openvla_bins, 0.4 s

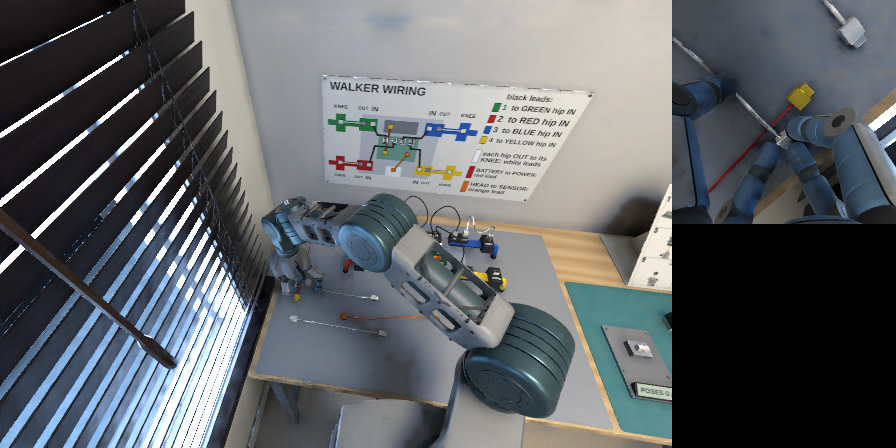R -120 168 907, 1 66 75, -98 -15 14, 68, tips 0 -71 157, 18 0 158, 0 17 156, -18 0 158. Base. Camera 807, 0 -66 -75

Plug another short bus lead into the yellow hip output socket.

128 128 128 128 128 128 116 128 128 128 123 128 128 128 127 129 133 128 128 128 128 128
